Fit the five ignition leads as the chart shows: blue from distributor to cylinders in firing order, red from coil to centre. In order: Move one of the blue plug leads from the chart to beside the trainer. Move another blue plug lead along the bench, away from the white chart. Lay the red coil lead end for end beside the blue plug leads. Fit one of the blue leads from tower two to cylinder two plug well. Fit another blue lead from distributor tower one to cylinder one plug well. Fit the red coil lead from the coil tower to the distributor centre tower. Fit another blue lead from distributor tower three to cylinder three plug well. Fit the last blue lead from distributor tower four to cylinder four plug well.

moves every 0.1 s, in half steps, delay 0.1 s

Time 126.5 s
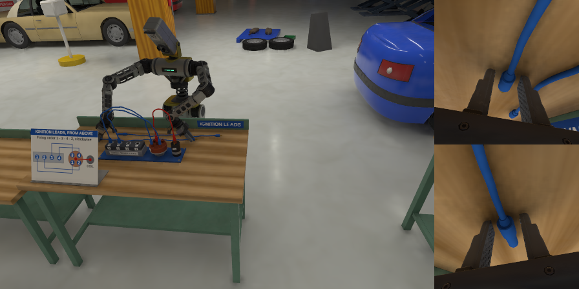C533 R276753662449586504491500400034e297673723 L442753646556583495509500600031e472668659

R497506501502500501466 L504508500500500500469
hold
R498506499
R500506500500500500500
hold
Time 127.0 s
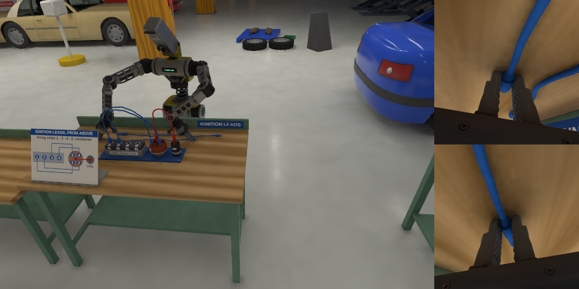C533 R276753662449586505491500400013e297673723 L442753647555583495509500600016e472668659

hold
R505476499 L498478499500498500500
R514444497499502497500 L491446499499496502500
R521418496494506491500 L478420501493492508500e513448498
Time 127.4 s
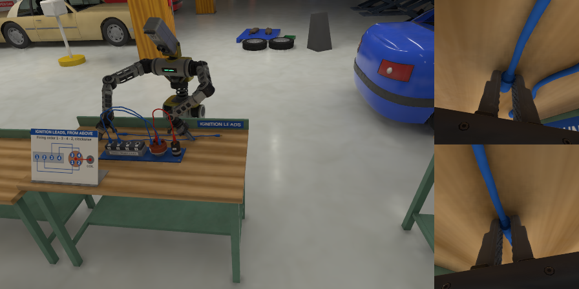C533 R277752662449586505491500400012e296672724 L442751647556583495509500600016e472668659

R530410497489510487500 L471410501487488513500
R533406496487512483500 L465404500484482518500
R536404494485514482500e483454525 L464406502484480523500
R537412492485514479500e489458522 L462412500481480524500
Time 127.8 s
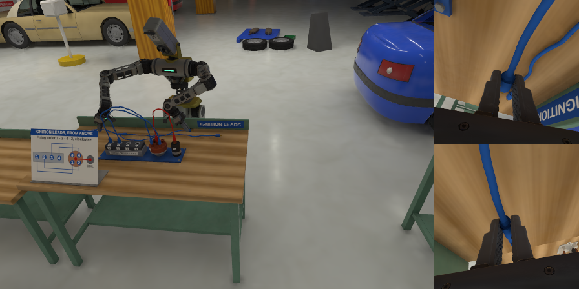C533 R283732661457590501484494401012e292663729 L436732647548588492499509600016e476656659

R538422491485514479500 L462422498481478524500
R541438487485514479500 L464438494484478523500
R544450482483514478500 L463450492484480523500
R543462479484516476500 L464464490481480524500
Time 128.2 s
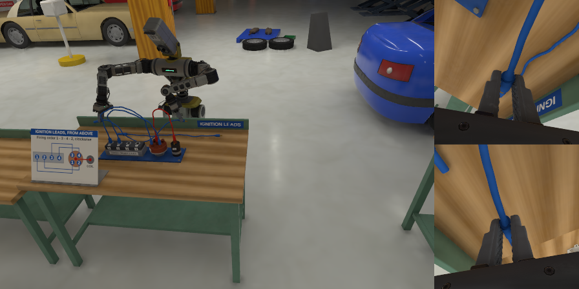C533 R291715659472596493472485405012e290656733 L428714646533593486480521596016e480648661

R544470478482516475500 L464472490481480524500
R545476476481516477500 L463478487481480524500
R543482475481516477500 L463482487481480524500
R544488473482516475500 L464488485481480524500
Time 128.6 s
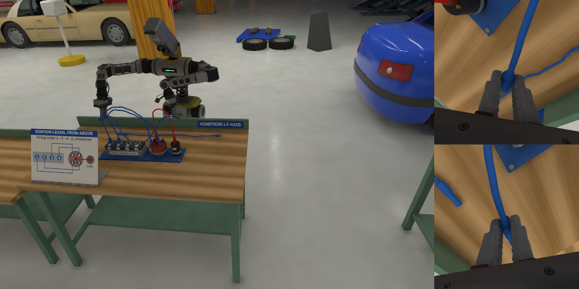C533 R301707654487598483457479412012e289655734 L420707644519595476461529587016e481646661

R545492471482516475500 L464492485481480524500
R545492471481516477500 L464494485481480524500
R544494473480516476500 L467496485481480524500
R543496472480516476500 L467496485481480524500
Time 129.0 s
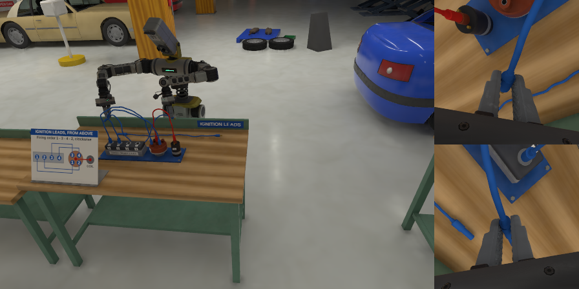C533 R311705648502595470443476422012e289657734 L412705641506593464442532575016e480646661

R542496474481516477500 L467496485481480524500
R542496474481514477500 L469498486481480524500
R539496474480514476500 L471500487481480524500
R536498475481516474500 L471500487481480524500
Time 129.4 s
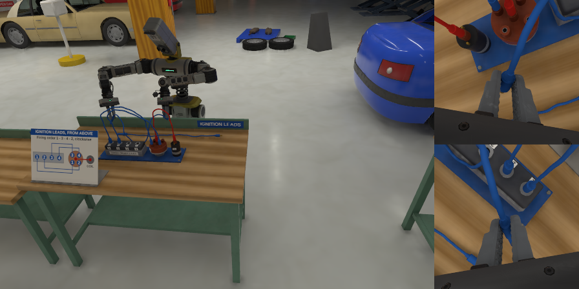C533 R321704642514588455429477433012e289660735 L405704637496587452426530560016e478648660

R536498475482516475500 L472500488481480524500
R536500475481516477500 L475502487481480524500
R535502477481516477500e500512504 L475504487481480524500e480510495
R532504478481516477500 L475504487482480522500
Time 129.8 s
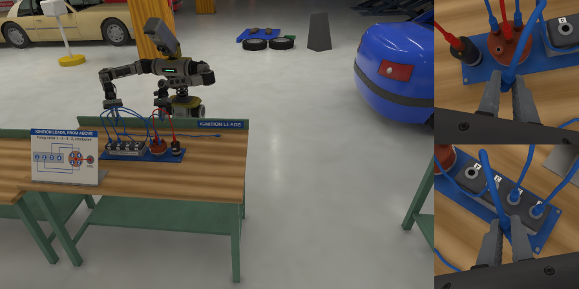C533 R329704637523577441418483445012e288664736 L399705634490578438413523543016e475651659

R531504477481516477500 L476502485482482522500
R531506477483514478500 L480506483482482522500
R530506474484512481500 L481508481482482522500
R528508470485512482500 L480510479484484518500
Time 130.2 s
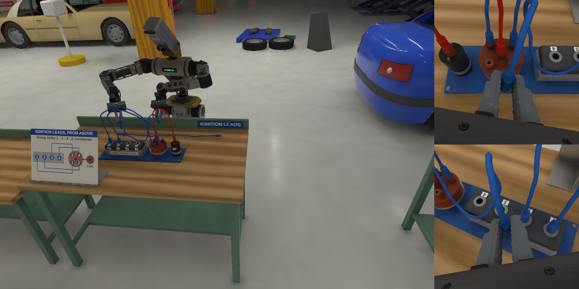C533 R336705631527564428410491458012e289668735 L393706631488567427404512527016e470654658

R524510465487512483500 L483512473488486516500
R520516459489508487500 L490516463490488513500
R517520452491506492500 L494522456492492509500
R513526445 L496526446
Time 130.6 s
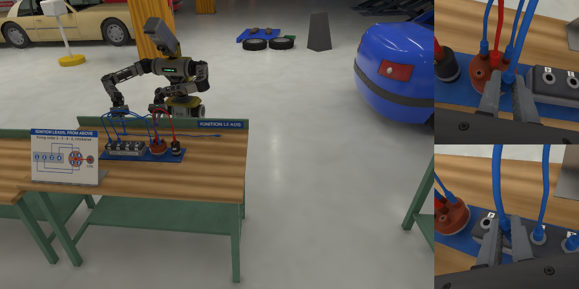C533 R341707623529553420406499466012e292674731 L390708625489558419401502515016e465660657

R508528444 L499528443e500506500
R505518465500500500500e520500470 L501518463e500502500
R500504488
hold
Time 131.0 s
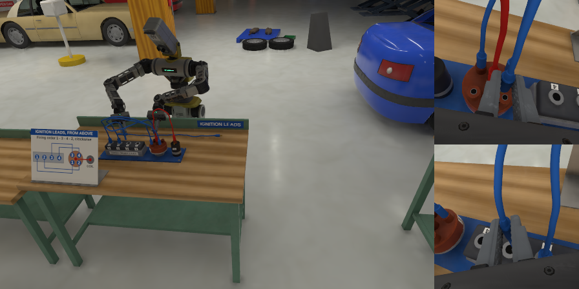C533 R343713613528551419406500467012e298677723 L389714614489556418401500514016e465662657

R499500502 L502498501
hold
hold
hold
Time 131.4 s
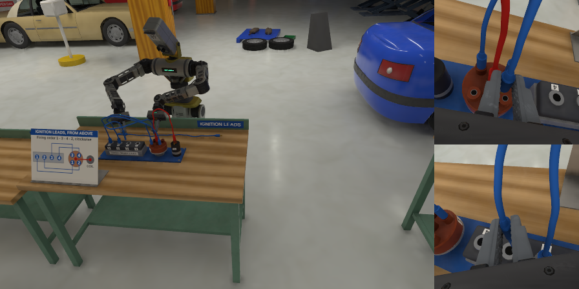C533 R343712613528551419406500467012e298677723 L390714614489556418401500514016e465662657

hold
hold
R505510503 L495510501
R511520505 L491522504500498500500
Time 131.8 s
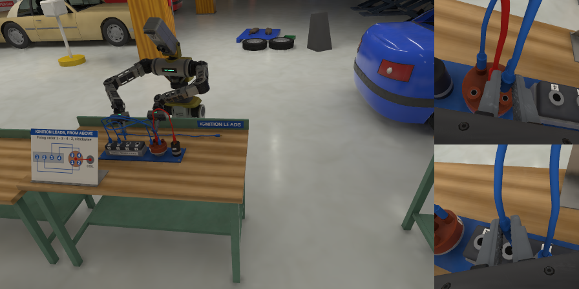C533 R343712613528551419406500467012e298677723 L390714614489556418401500514016e465662657

R513524506 L490526505
R511524505 L491524504
R507520504 L493522503
R503518502 L497520501
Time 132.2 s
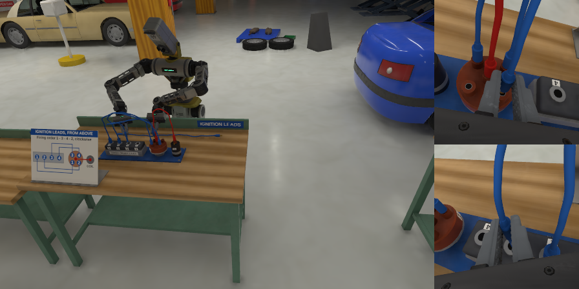C533 R346717614528551419406500467012e299680723 L387719615489556418401500513016e462665658

R502516501 L498516499
R501516498 L500514500
R500518500502500501500 L499518502
R500516500 L499524502
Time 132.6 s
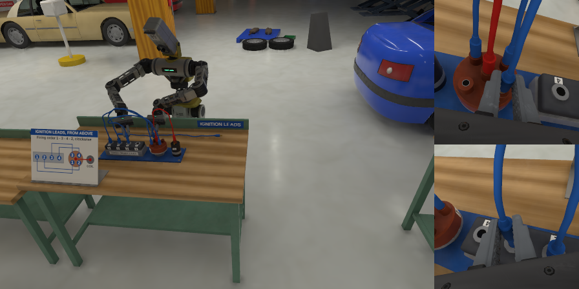C533 R346721614528551419406500467016e300683723 L387721615489555417401500513016e461667658

R500510500
L501508503504500500500
hold
hold
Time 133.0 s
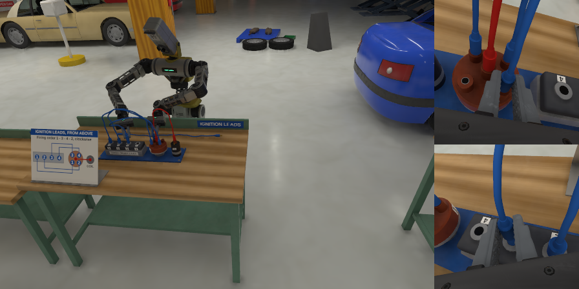C533 R346723614528551419406500467018e301683723 L387723615490556418401500512016e461669658

L501508503503502499500
hold
R499504502
R500512500 L499512502
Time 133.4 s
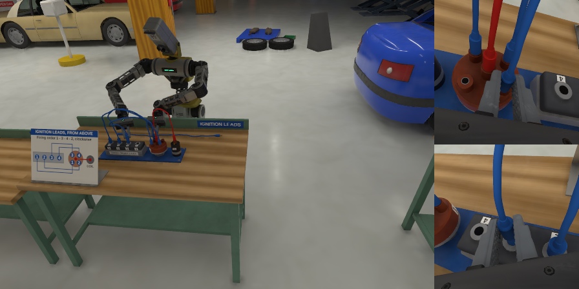C533 R346723614528551419406500467018e301683723 L387723615489556418401500513016e461669658

R500524500 L498518499
R500532500 L498522499
R501534498 L499526497
R501538498 L499530497505500499500
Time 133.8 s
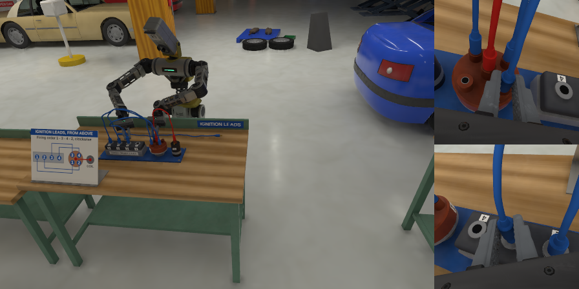C533 R346725614528550418406500467018e301685723 L387724615489555417401500513016e461669658

R502546497506500501500 L499532497
R502548497e510506492 L499528497
R502542497506500501500 L499532497
L499532497507502500500
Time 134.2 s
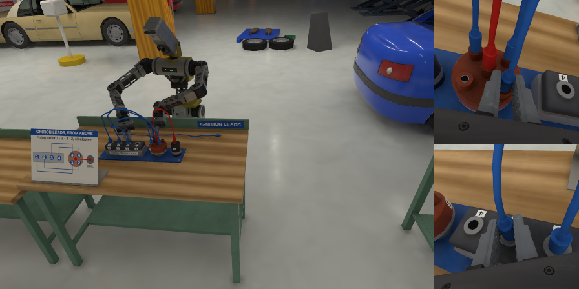C533 R346729614528551418405499467018e302686723 L387725615490555417401500512016e460670658

hold
R501526498 L499526497
R501518498504500500500 L499518497
R501512498503500499500 L498512499505500499500e498494499
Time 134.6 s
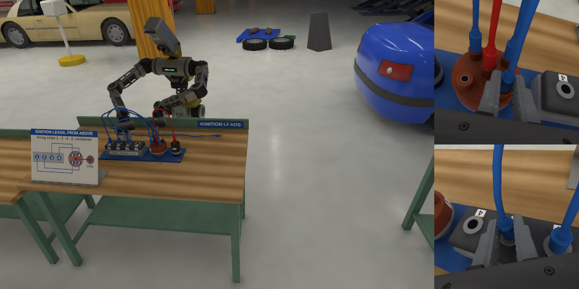C533 R346729614528551418405499467018e302686722 L387725615489555417401500513016e460670658

R500506500 L498506499503500499500e498492499
R500502500 L500502500
R503498499 L500498500
hold
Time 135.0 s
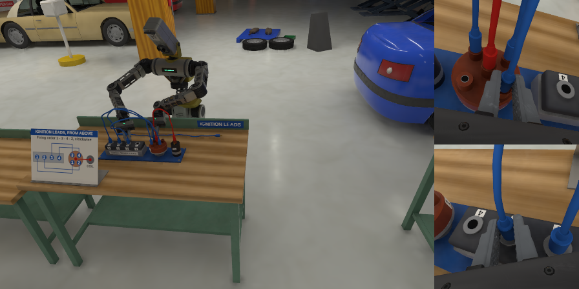C533 R346729614528551419405500467018e302686723 L387725615490556418401500513016e460669658

hold
hold
R502498501500500500510 L500498500500500500510
hold
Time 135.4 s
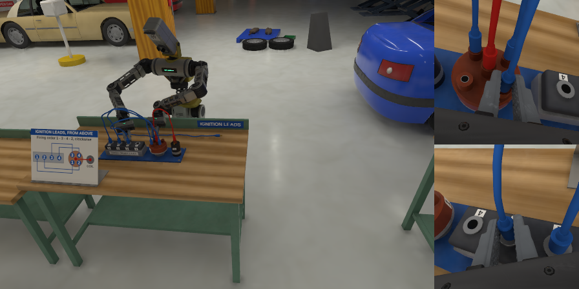C533 R346729614528552419405500468019e302686723 L387725615490556418401500513016e460669658

hold
hold
R496500502 L501498503
R490484520 L504484521
R484466542 L505466543
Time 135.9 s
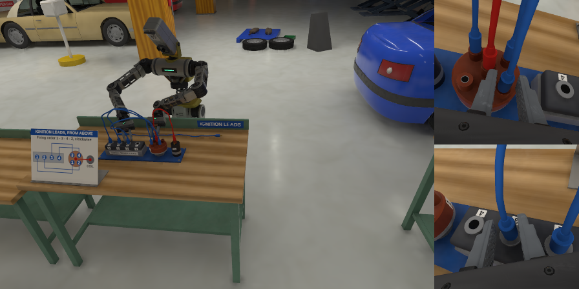C533 R346729614528552419405500468028e302686723 L387724615490556418401500513026e460668658

R480454560 L507450558
R478448566500498500500 L510446565501502498500
R481458559505494508500 L520456556504506493500
R484474549511492513500 L527472544509510489500e523470500
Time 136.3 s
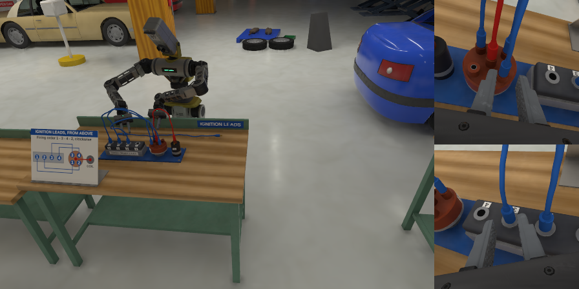C533 R342719626528552419405500467028e293682734 L389714627489556418401500514026e463664657

R491490539514488516500 L534490532512514484500e532472501
R495500532516486519503e491478506 L539504524515516479503e540476503
R495506527519486523500e494466494 L543512517518518478500
R496508526519484523503 L545516515519520476500
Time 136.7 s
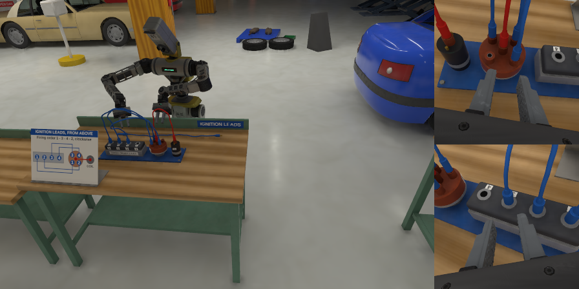C533 R339716635527562427409492459030e289675738 L396711635488565425403510524029e470658658

R495508523519484523500 L547518515519522476500
R495514523520484524500 L547520515519522476503
R495514523520484524500 L548518513519522476500
R495514523520484524500 L548518513518522474500
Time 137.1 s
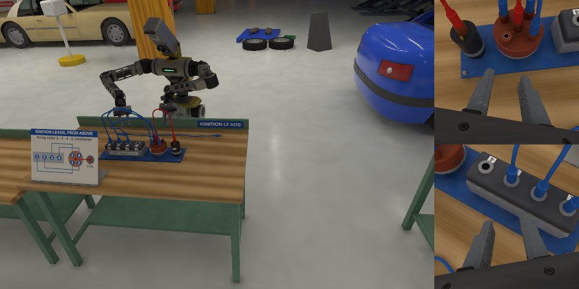C533 R338718641522577440417483447033e289669735 L406715638489577437412522542032e481655660

R494512522520484524500 L547518515518520474500
R495514520520484524504 L547518515519520476503
R494514522519484526500 L548518513519522476500e529486513
R495510523519484526500 L548516513519522476500
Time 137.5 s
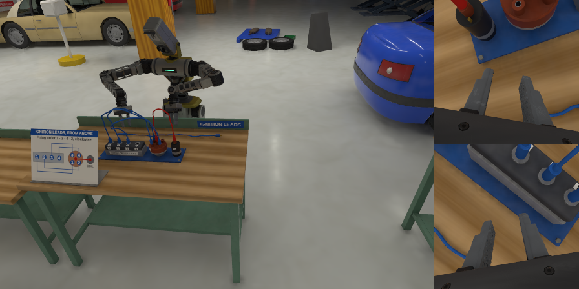C533 R337721646514588455428478434037e291665731 L417719641496586450425531559035e489653663

R494510522520484524500 L548516513519522476500
R492512521520484524500 L550516514518522474503
R494512522520484524500 L551516512518520474500
R494510522519484526503 L550516514519520476500
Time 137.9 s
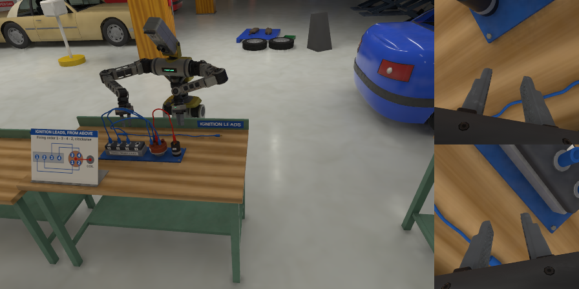C533 R336723651501596471442476422037e294662725 L428722644505593462443534575038e494651666

R492510521519484526500 L550516514519522476500
R492508521520484524500 L551514512517522475503
R492508521520484524500 L551514512517522475500
R494508522519484526503 L549514511519522476500
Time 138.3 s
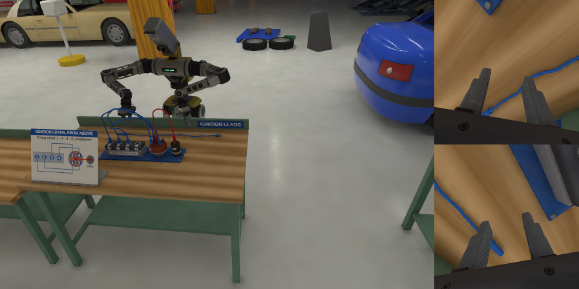C533 R334725656485598485457479412040e298660720 L439726647517595474463531588041e498651667

R494508522519484526500 L551514512520520475500
R492510521520484524500 L551514512518520474503e500494500
R491510523519486523500 L553514513517522475500
R492512525519486523500 L554514514519522476500
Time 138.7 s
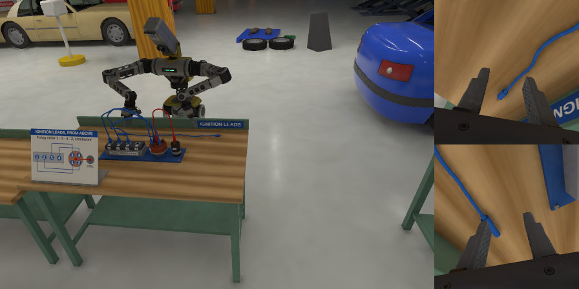C533 R333727661467594496472487405043e303659714 L451729650532593484483522596044e499651668

R492516528519486523500 L557518514519522476500
R493522531515486521503 L562522514517522475500
R493536542512488514500e506508494 L572530516517520475500e525524513
R493546550510494511500 L577534516516518477500e526532516
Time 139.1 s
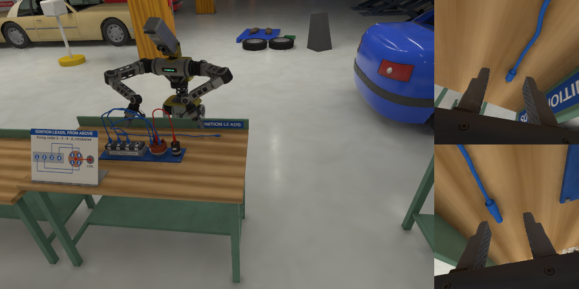C533 R331731667452587504484496401046e307660711 L464733653547588490503510599044e501652669

R496532533 L550522510511512486500
R498512511502498501500 L517506503
hold
hold
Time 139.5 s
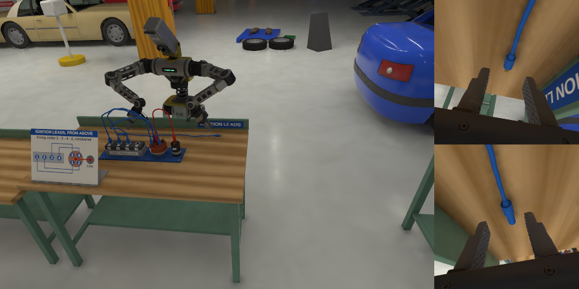C533 R330738674447585506488500401046e307662711 L475738655555583492513500599044e505656672

hold
hold
R482522503500500500494 L514522499500500500494e512520507
R466542505500500500489e494510506 L531542500500498500487e521534515
R462548505e486522515 L537550501e522538518
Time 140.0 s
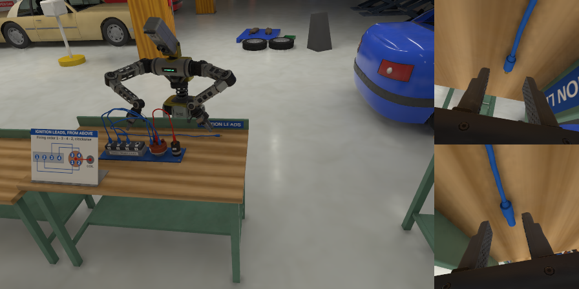C533 R327741674447585507488500401034e306662711 L477741655555583493513500599044e506658672

R466544503 L532546501500498500500e517528515
R472538504 L525536501e510520511
R482530503 L517528499e506514506
R489522503 L513524498e502506501
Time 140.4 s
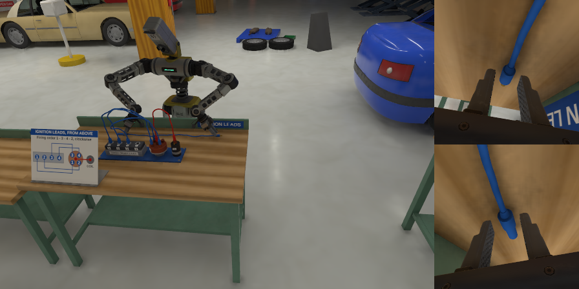C533 R320750675447585507488500401035e304667714 L483750655556583494511500599031e510664676

R492520502 L510518499
hold
R500504500 L502506501
hold
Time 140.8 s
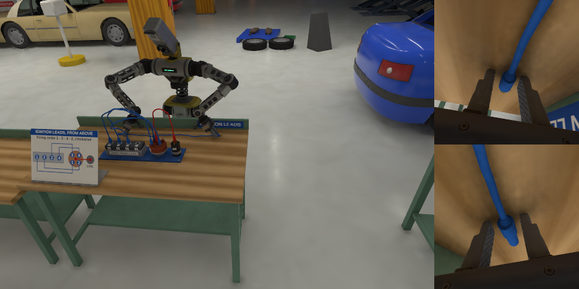C533 R319753675447585506488500401035e304669715 L484753655555583493511500599031e510665676

R500504500500500500465 L502506501500500500469
hold
L503506499
hold
hold
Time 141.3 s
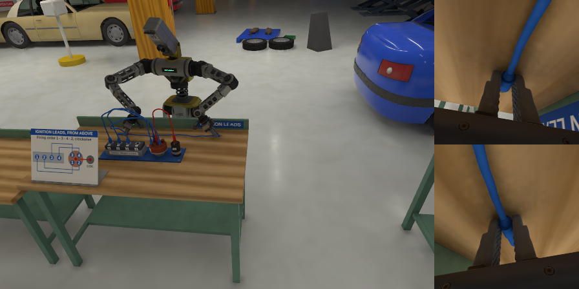C533 R319753675447585507488500401014e304669714 L484753655555583493512500599016e510665676

hold
R504474498 L498476499
R509444496497502498500 L491446499498498503500
R518428497492506493500 L482432503492490509500
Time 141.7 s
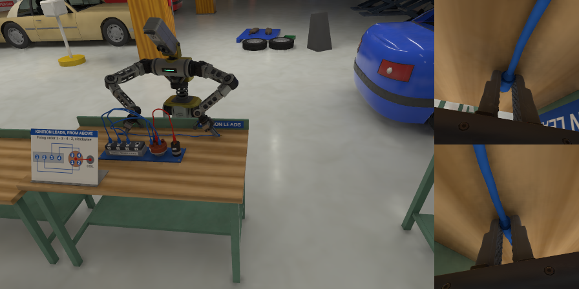C533 R319751675447585507488500401012e303668715 L484751655556583493512500599016e511665676

R523430497491508488500 L476430504487484513500
R526430495489510484500 L474430501484482518500
R526430495487512483500 L472432499484480523500
R528430496488512481500 L471432501481480524500
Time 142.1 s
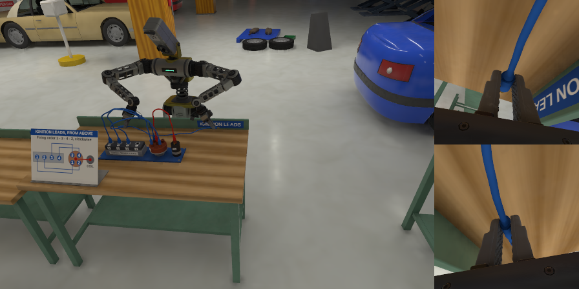C533 R324735674455589503482494402012e299660718 L479735655547588491501510599016e517660682

R529432494486512480500 L471432501482478522500
R527438491485512482500 L469436497482478522500
R526444488485512482500e490474517 L466442494481478524500
R525452482485512479500 L463450492481480524500
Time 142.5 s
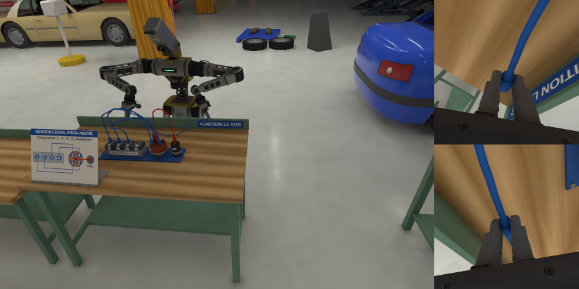C533 R330720673468595497472487405012e296654723 L473720655533593484482523596016e521657688

R525458478484512476500 L459456491481480524500
R524464475484514476500 L453464488484480523500
R522470471483516478500 L449470483482478522500
R521476469483514478500 L447478479481478524500
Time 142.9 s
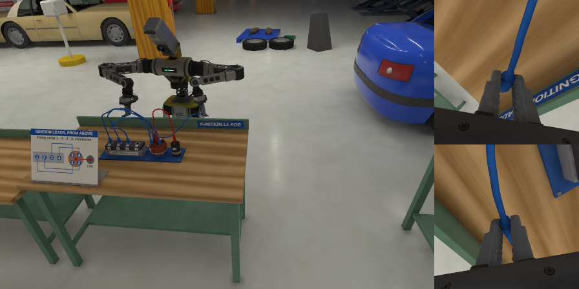C533 R336710668484598487460482410012e294651726 L464710653519595475462531587016e522655688

R521480466482514475500 L444482477480480525500e485488482
R521484461481516474500 L441488478481480524500e478486475
R521488461480516476500 L439492477481480524500e473486472
R519492460480514476500 L440494475481480524500e471494471
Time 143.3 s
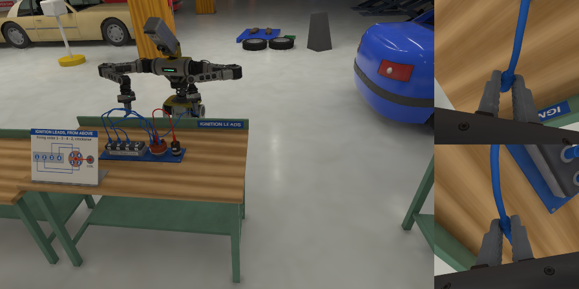C533 R340706661499597475445479419012e293652728 L451706649507593463442534574016e517652683

R519490458481514474500 L441492474481480524500
R519492458482516475500 L440494475481480524500
R519494458481516474500 L440496475481478524500
R520496459481514474500 L441496474481478524500
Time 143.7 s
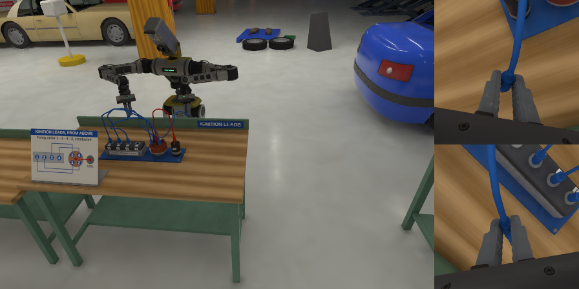C533 R345704652513591461432479430012e292656729 L438704643498587451426532559016e510651676

R519496458480516476500 L440496475481480524500
R519496458480516476500 L440498475481480524500
R518498459482514475500 L443500475481478524500
R518502459482514475500 L443502475481480524500e443510470
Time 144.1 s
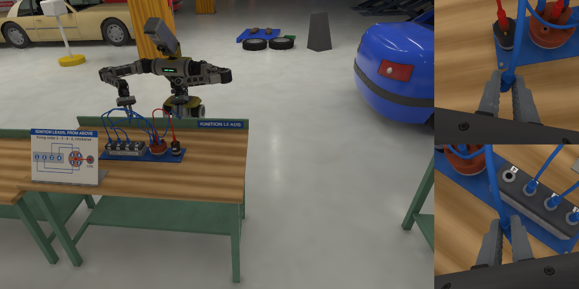C533 R349703642524580445421484441012e292661729 L424704637493578438412524541016e500653669

R518504459480516476500 L443504475481480524500
R516506458481516477500 L445506476481480524500
R514506457483514478500e508522491 L448508473482480522500
R515510455484512481500 L453512469483482520500
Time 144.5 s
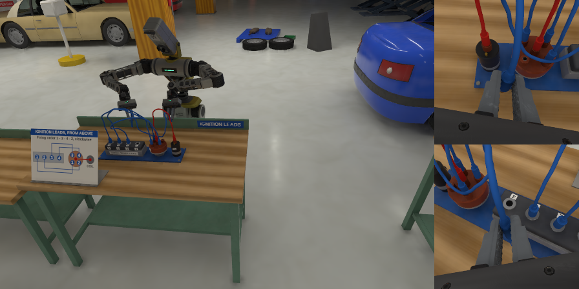C533 R353704633530567432412492453012e293667728 L412705632491567426404512524016e487656662

R515514453485510482500 L461514464485486517500
R513518447489508487500 L472518457488490512500
R514520443494506491500 L482524449493494508500
R515526441496504495500 L494528440e491512499
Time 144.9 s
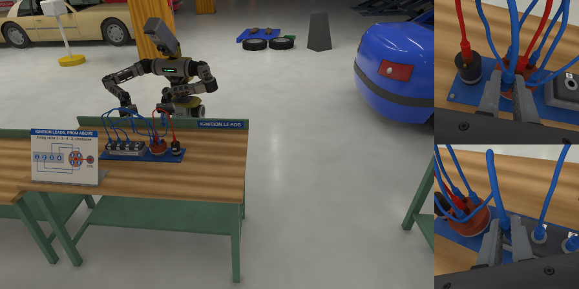C533 R356707622533555423408499460012e297673723 L403708624492557418401502511016e477662659

R512528442 L500528442499500502500e496504500
R506520464 L503518464e502506501
Le502506501
hold
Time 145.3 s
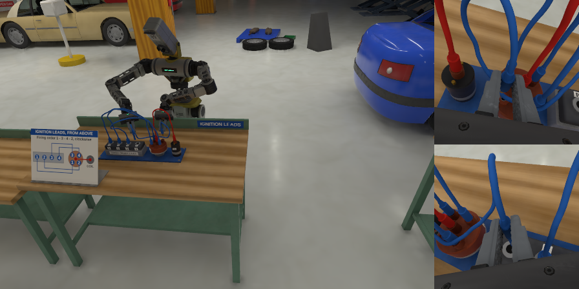C533 R358712610533553422408501462012e304676716 L402713612492556418401500510016e476664659

hold
L501500498
hold
hold
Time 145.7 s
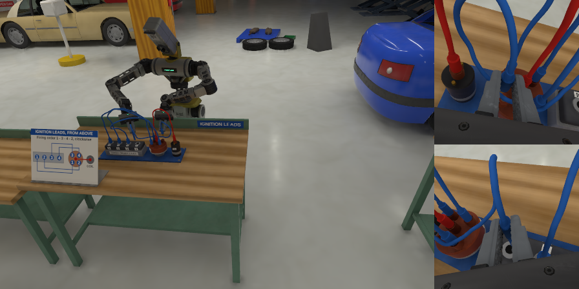C533 R358712611532553422407501462012e304676716 L402713612492556418401500510016e477665659

hold
hold
R503492534 L505490531
R503482568 L509480562
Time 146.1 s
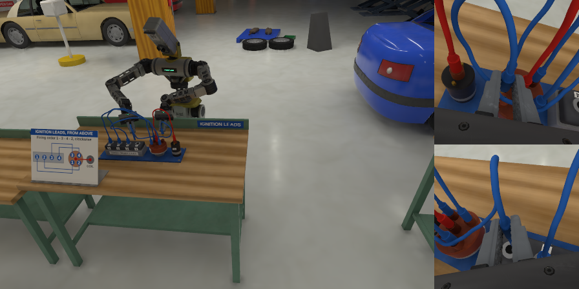C533 R358712611532553422407501462012e304676716 L402713612492556418401500510016e477664659

R503476579 L513472571
R504474575 L515468568e506484501
R503468568 L516464559e504476500
R502456562 L517456553
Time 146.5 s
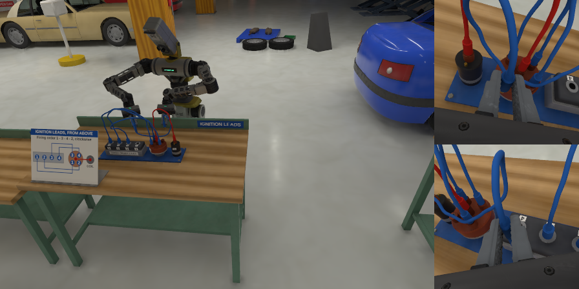C533 R359707626532553422407501462012e296677726 L405708627491556418401500510016e479663660

R502448558e474470531 L519448546
R503440553 L521440543
R504438551 L521436539e506460506
R502436550 L522434537e506444509
